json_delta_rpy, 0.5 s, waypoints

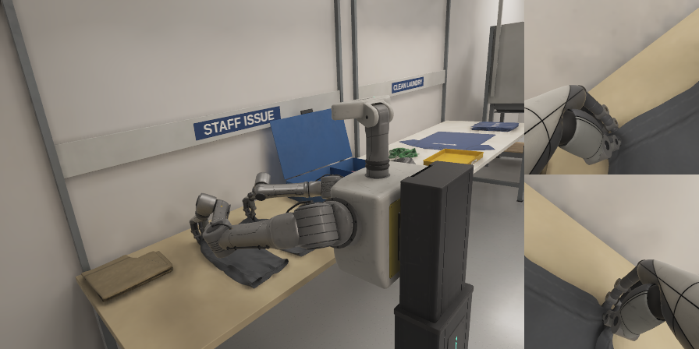R 874 -151 835, 0 -1 -100, 100 -1 0, 0, tips 18 49 131, 25 62 135, 6 60 134, -11 57 131. L 876 143 835, 0 0 -100, -100 1 0, 0, tips 19 -49 132, 25 -61 136, 6 -59 135, -11 -55 132. Base. Camera -432 830 1549, 74 -61 -29, -66 -74 -11

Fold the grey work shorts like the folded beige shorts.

{"right": {"position": {"x": 1.3, "y": 0.2, "z": -6.5}, "rotation": {"roll": 0.0, "pitch": -0.2, "yaw": 0.0}, "thumb": {"thumb_x": 1.0, "thumb_y": 14.0, "thumb_z": -6.0}, "index": {"index_x": -2.0, "index_y": -12.5, "index_z": -4.5}, "middle": {"middle_x": -0.2, "middle_y": -5.4, "middle_z": -2.4}, "ring": {"ring_x": 0.0, "ring_y": 0.2, "ring_z": -0.3}}, "left": {"position": {"x": 1.4, "y": 0.4, "z": -6.2}, "rotation": {"roll": 0.0, "pitch": -0.2, "yaw": 0.1}, "thumb": {"thumb_x": 0.5, "thumb_y": -13.2, "thumb_z": -5.4}, "index": {"index_x": -2.4, "index_y": 12.8, "index_z": -4.9}, "middle": {"middle_x": -0.1, "middle_y": 5.4, "middle_z": -2.6}, "ring": {"ring_x": 0.0, "ring_y": -1.1, "ring_z": -0.5}}, "base": {"forward": 0.1, "left": 0.0, "turn_left": 0.0}}
